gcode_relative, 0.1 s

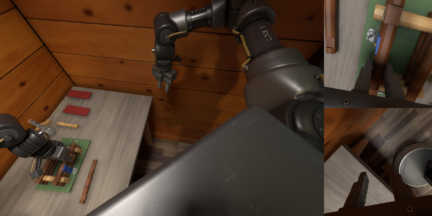R 509 -298 1007, 0 0 -100, -94 -34 0, 36. L 477 252 873, 0 0 -100, 60 80 0, 21. Base. Camera 112 -38 1500, 49 -31 -82, -53 -85 0

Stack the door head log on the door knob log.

T2 G91 G1 X0.1 Y-0.3 Z-2.0 A0.0 B0.0 C0.0 S13.6
